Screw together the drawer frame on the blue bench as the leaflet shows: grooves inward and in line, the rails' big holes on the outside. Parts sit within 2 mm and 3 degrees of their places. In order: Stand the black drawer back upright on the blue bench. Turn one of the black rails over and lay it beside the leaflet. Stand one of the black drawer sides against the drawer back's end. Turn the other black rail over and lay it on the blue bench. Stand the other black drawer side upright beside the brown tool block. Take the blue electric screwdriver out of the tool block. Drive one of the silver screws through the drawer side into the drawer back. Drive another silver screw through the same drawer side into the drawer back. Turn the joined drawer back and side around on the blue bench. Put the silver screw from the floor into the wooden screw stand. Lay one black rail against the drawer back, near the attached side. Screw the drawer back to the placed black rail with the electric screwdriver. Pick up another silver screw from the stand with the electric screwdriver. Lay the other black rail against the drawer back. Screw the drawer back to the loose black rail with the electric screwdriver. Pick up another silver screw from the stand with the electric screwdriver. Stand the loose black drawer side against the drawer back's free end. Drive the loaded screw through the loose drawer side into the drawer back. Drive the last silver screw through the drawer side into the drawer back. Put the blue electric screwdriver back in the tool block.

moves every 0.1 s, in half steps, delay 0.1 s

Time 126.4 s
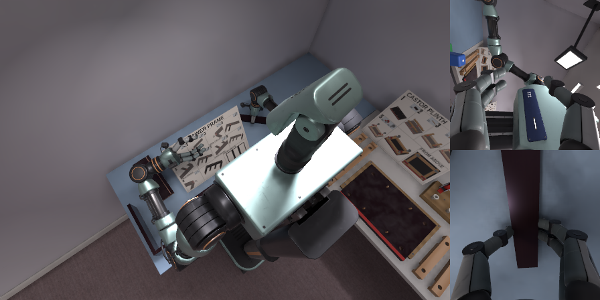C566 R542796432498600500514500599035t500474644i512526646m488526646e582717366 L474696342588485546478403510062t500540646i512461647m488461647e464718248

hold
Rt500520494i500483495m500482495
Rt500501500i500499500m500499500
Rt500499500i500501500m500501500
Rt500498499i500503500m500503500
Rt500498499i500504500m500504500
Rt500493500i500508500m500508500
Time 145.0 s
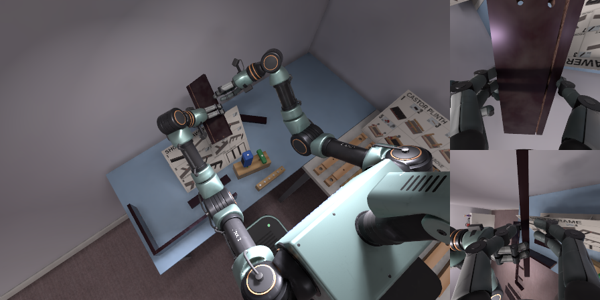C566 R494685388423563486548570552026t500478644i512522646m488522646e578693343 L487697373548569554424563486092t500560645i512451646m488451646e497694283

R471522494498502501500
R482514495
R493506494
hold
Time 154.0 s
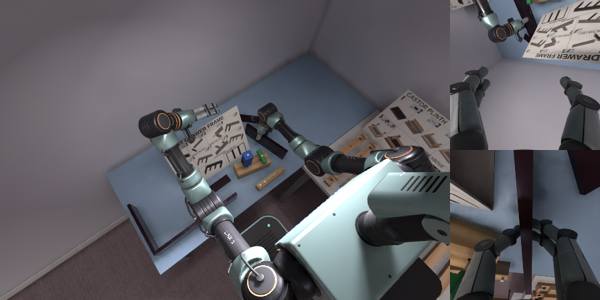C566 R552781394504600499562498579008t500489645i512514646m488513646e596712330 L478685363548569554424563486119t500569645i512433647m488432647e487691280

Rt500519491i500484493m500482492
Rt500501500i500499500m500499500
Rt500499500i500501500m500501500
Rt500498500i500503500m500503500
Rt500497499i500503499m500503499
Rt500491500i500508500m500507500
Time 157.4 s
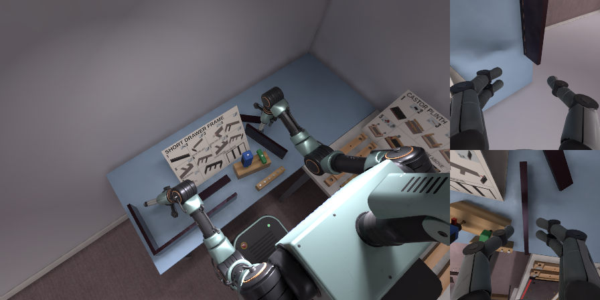C566 R552753393504600499562498579035t500473645i512526647m488526647e595711331 L426750296435576499430439464074t500546645i512455646m488455647e510721233

L487494402453514542500
L494490412451518541500
L501490422448522540500
L508488432447526538500
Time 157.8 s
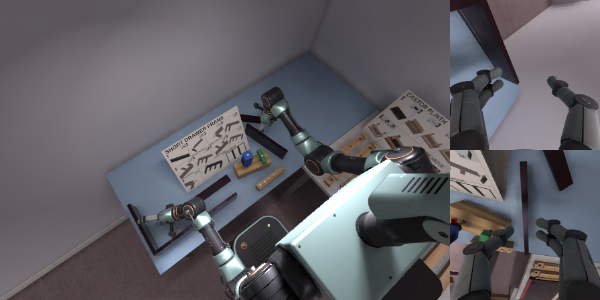C566 R552753393504600499562498579035t500473645i512526647m488526647e595711331 L422748276415551486450414495074t500546645i512455646m488455647e518722218

L515486442448528536500
L523484451447532534500
L531486463446534530500
L538490473445534528500
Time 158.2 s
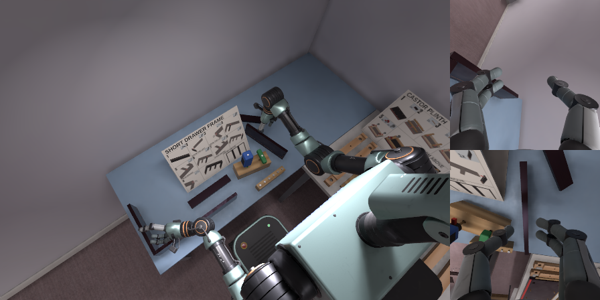C566 R552753393504600499562498579035t500473645i512526647m488526647e595711331 L425745264403523492476410537074t500546645i512455646m488455647e526719204

L546496480442536527500
L551502487444538522500
L557508491443540520500
L565514492442542518500
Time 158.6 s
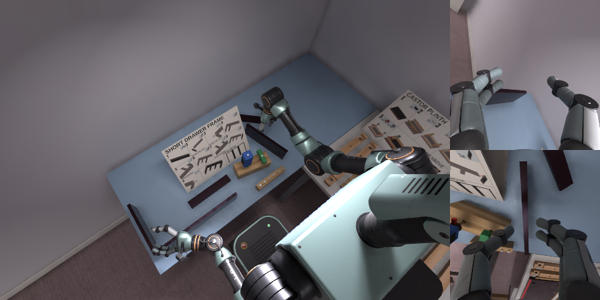C566 R552753393504600499562498579035t500473645i512526647m488526647e595711331 L434744260401505512505431572074t500546645i512455646m488455647e534714191

L572522493444542518500
L574526492445542515500
L579534489446542512500
L578534487450538511500
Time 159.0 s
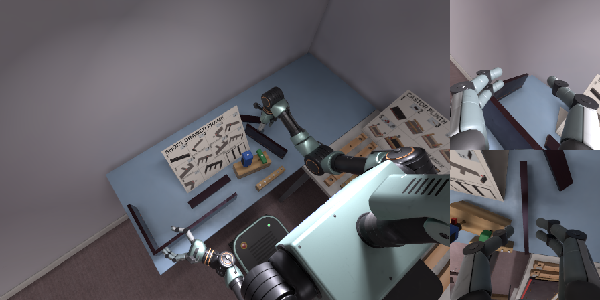C566 R552753393504600499562498579035t500473645i512526647m488526647e595711331 L448749260408505540536468587074t500546645i512455646m488455647e540705179

L567532488457532507500
L550524489468524506500
L530514493482514504500
hold
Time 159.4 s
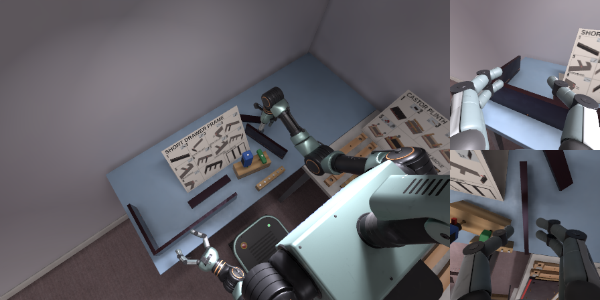C566 R552753393504600499562498579035t500473645i512526647m488526647e595711331 L462756258419515557557498582074t500546645i512455646m488455647e543698172

L504500498
hold
hold
L502498499500502500500
hold
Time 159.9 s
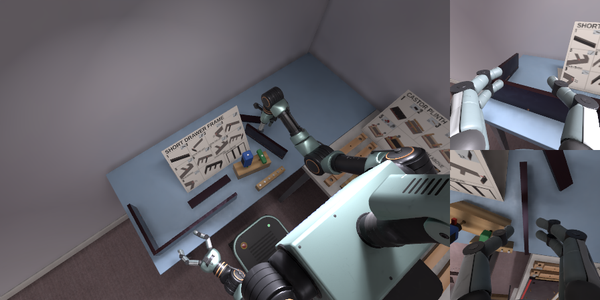C566 R552753393504600499562498579035t500473645i512526647m488526647e595711331 L464757258420516558559500581074t500546645i512455646m488455647e544697172

R504500498
hold
hold
hold
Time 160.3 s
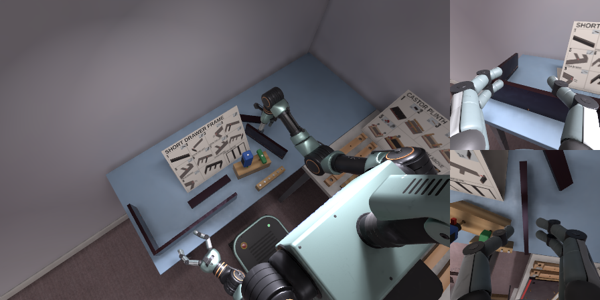C566 R552753393504600499562498579035t500473645i512526647m488526647e595711331 L464757258421516559560501580074t500546645i512455646m488455647e543697171

R502498499 B499497495
B497487482
B494474464
L510494502 B491463449
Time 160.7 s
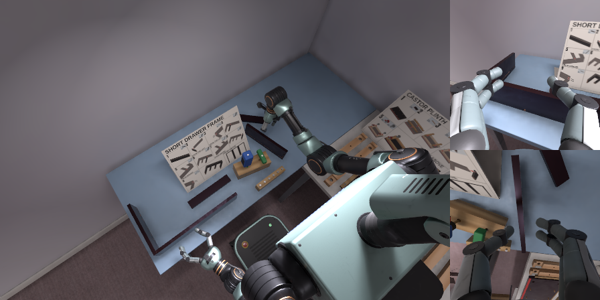C566 R558753395505600499564497576035t500473645i512526647m488526647e599711332 L466757262423517562563500578074t500546645i512455646m488455647e543697173

B489457440
B488455437
B489460444
B492471459
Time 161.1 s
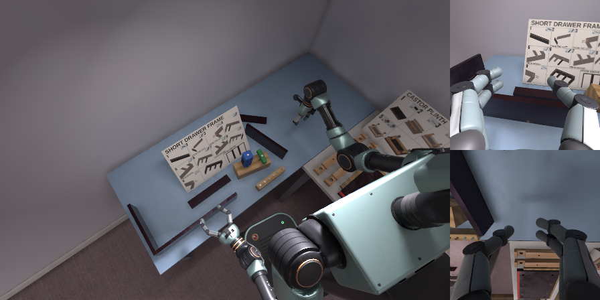C566 R603754404504600498576499564035t500473645i512526647m488526647e628711334 L489756289434516574575501566074t500546645i512455646m488455647e548697186

B496485477
B499493487
B501488480
B501475463
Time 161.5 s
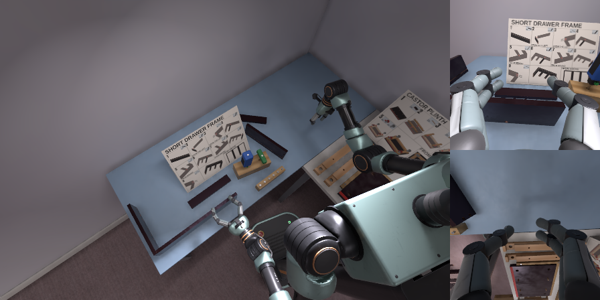C566 R619753404504600498581498559035t500473645i512526647m488526647e643711333 L497757297440516578579500561074t500546645i512455646m488455647e551697192

B501462446
B500456438
B500454436
B500460443
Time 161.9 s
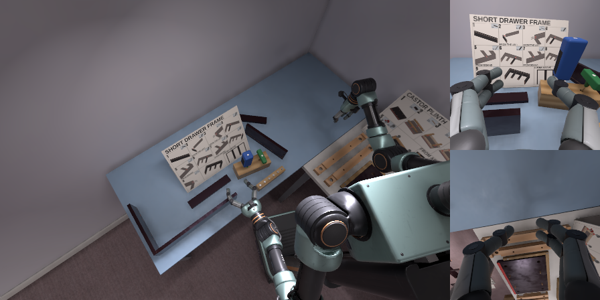C566 R657754407503600497589498546035t500473645i512526647m488526647e666711332 L520757320452516586588501548074t500546645i512455646m488455647e556697205

B500471458
L481504492501500497500 B500485476
hold
hold
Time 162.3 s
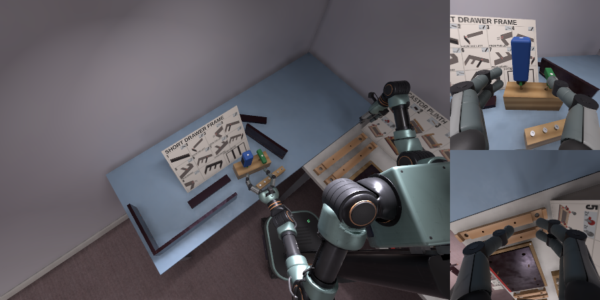C566 R683753404502600497593499536035t500473645i512526647m488526647e687711328 L538756332461516591592501539074t500546645i512455646m488455647e561697217

hold
hold
hold
L508496498
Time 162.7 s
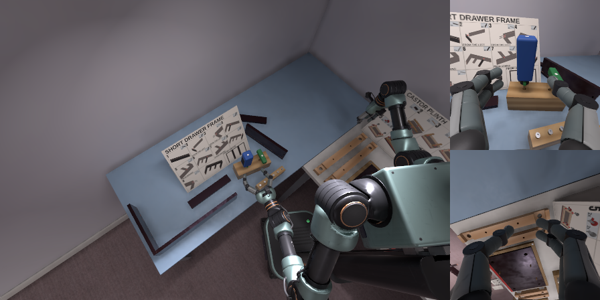C566 R680753404503600497593498536035t500473645i512526647m488526647e686711328 L535757332462517591592500539074t500546645i512455646m488455647e561697217

hold
hold
hold
hold
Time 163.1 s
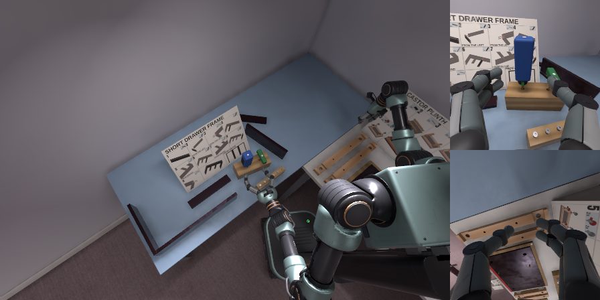C566 R681753404503600497593498536035t500473645i512526647m488526647e687711328 L536757332461516591592500539074t500546645i512455646m488455647e561697217

L497496499
L493492499
L493492499503500501500
hold
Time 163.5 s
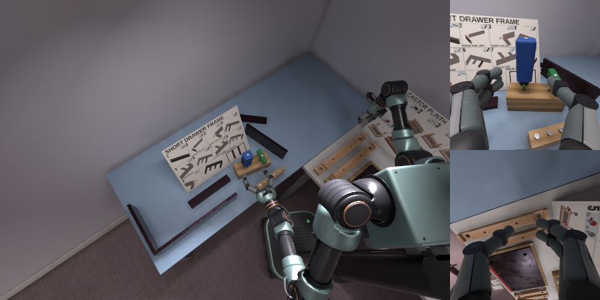C566 R681753404503600497593498536035t500473645i512526647m488526647e687711329 L535756332462516591592500539074t500546645i512455646m488455647e560696217

hold
hold
hold
hold
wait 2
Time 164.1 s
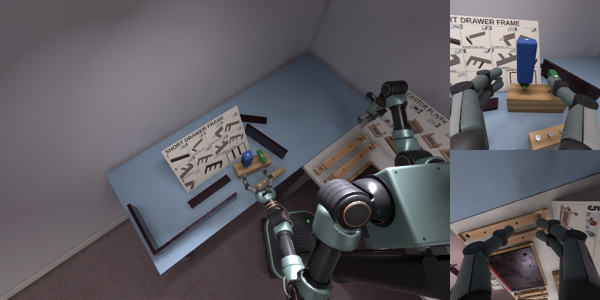C566 R681753404503600497593498536035t500473645i512526647m488526647e687711329 L535756332461515591592500539074t500546645i512455646m488455647e559697217

hold
L502500499
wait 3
L500498504
L495500513499500498500
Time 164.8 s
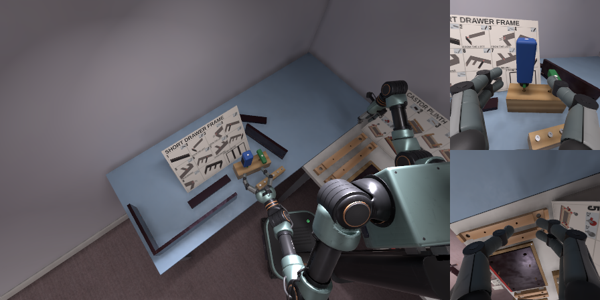C566 R681753404503600497593498536035t500473645i512526647m488526647e687711329 L535756332461515591592500539074t500546645i512455646m488455647e559697217

R501498497 L488502526497500499500
L484504536497500499500
L481506544496500497500
L481506549496500497500
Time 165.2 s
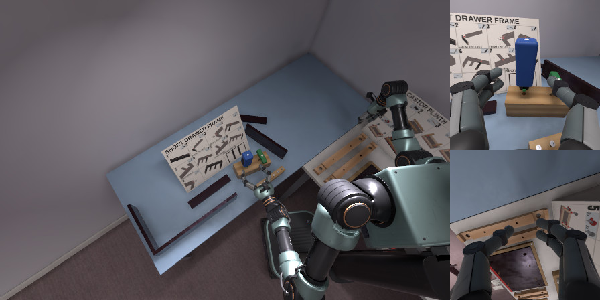C566 R681753404503600497593498536035t500473645i512526647m488526647e687711328 L533757337462517591592500539074t500546645i512455646m488455647e557699220

L481504549495502498500
L484504541
L488502530497500499500
L492502519
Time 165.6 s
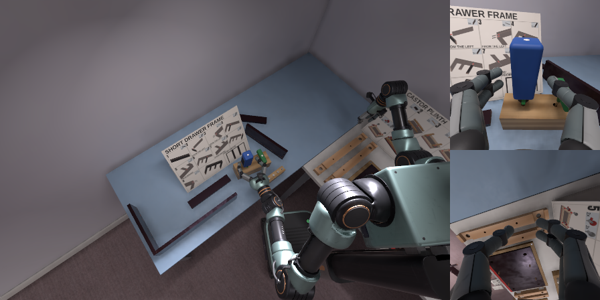C566 R681753404503600497593498536035t500473645i512526647m488526647e687711328 L529758347463520591592500538074t500546645i512455646m488455647e553704227

L497500508499500498500
hold
hold
Lt500496500i500505500m500504500
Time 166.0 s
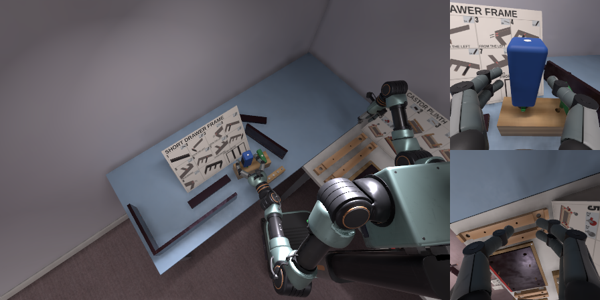C566 R681753404503600497593498536035t500473645i512526647m488526647e687711328 L527759350463521590592499538074t500546645i512455646m488455647e552705229

Lt500495500m500505500
Lt500495500i500505500m500505500
Lt500495500i500505500m500505500
Lt500495500i500505500m500505500
